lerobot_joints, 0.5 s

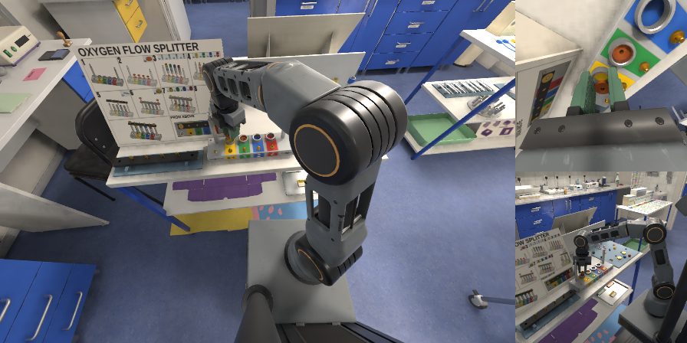R joints -34 14 96 0 70 77, 422 249 70, 0 0 -100, -67 -74 0, 21. Torso joints 302. Base. Camera 8 166 495, 52 -1 -86, -1 -100 0
{"j1.pos": -34.4, "j2.pos": 14.1, "j3.pos": 96.3, "j4.pos": 0.1, "j5.pos": 69.6, "j6.pos": 76.5, "grip.pos": 22, "t1.pos": 302.5, "forward.pos": 0.0, "left.pos": 0.0, "turn_left.pos": 0.0}

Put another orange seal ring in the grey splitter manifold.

{"j1.pos": -34.7, "j2.pos": 14.7, "j3.pos": 96.9, "j4.pos": 0.0, "j5.pos": 68.4, "j6.pos": 77.3, "grip.pos": 18, "t1.pos": 302.5, "forward.pos": 0.2, "left.pos": 0.0, "turn_left.pos": 0.0}
